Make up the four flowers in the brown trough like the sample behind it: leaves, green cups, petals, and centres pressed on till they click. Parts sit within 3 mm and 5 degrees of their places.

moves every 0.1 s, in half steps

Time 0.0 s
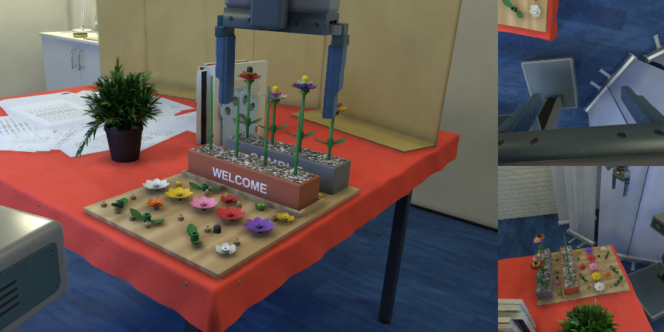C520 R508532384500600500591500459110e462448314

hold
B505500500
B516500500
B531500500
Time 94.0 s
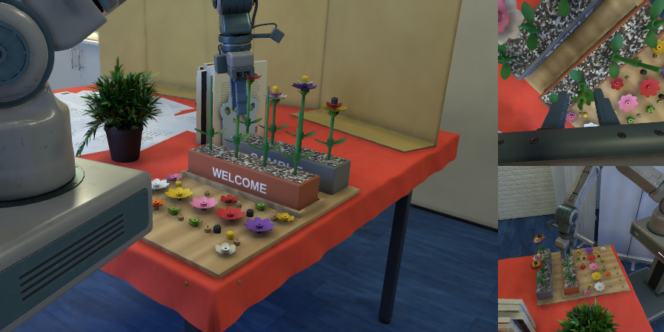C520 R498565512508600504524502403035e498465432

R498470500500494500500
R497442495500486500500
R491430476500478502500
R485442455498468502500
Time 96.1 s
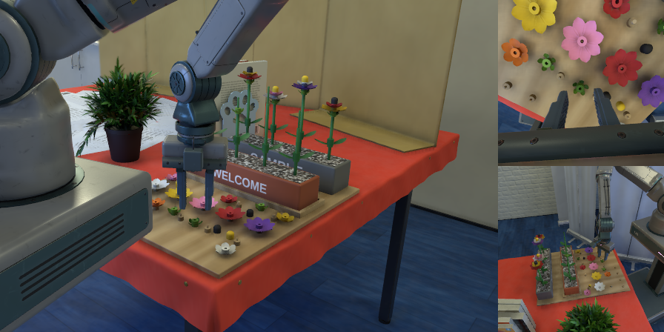C520 R479598460500600500600500498035e513475410

R500520500
R500538500
R500540500
R500532500
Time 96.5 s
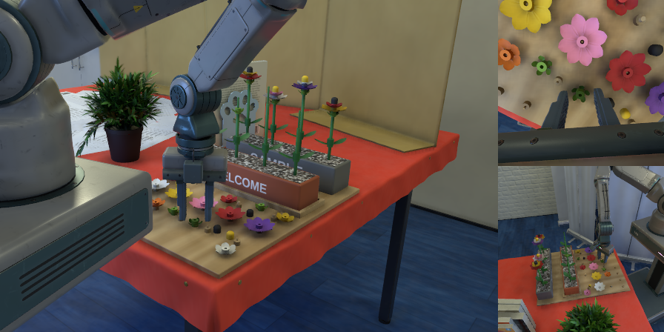C520 R479604460500600500600500498035e516481412

R500518500
hold
hold
R500500500500500500488
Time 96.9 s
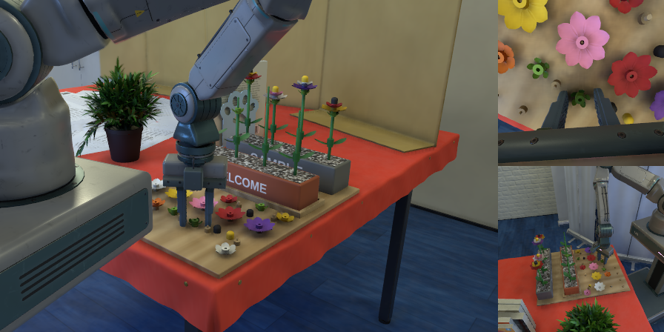C520 R479606460500600500600500498035e516484413

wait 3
R500500500500500500497
hold
hold
R500472502500502500496
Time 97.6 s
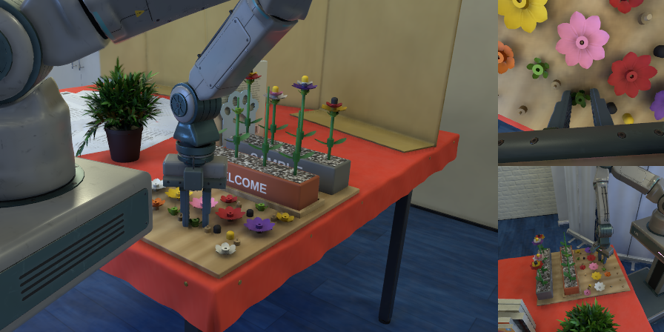C520 R479606460500600500600500497025e516484413

R505442505500506500508e478444483
R523416512500514500500
R539404520500522500500
R556404531500528502500
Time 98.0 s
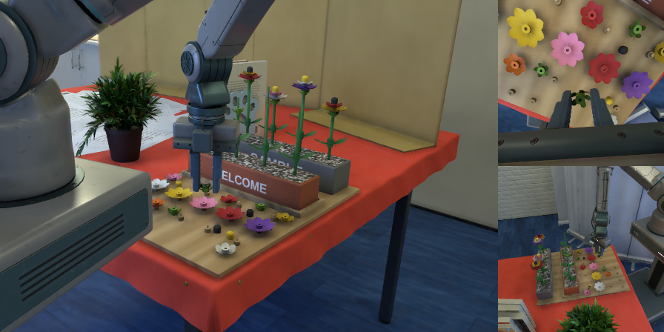C520 R485587463500600500599500485025e511470406

R569410539500532502500
R578420546500534500500
R584426549500534500500
R587432550500534500500
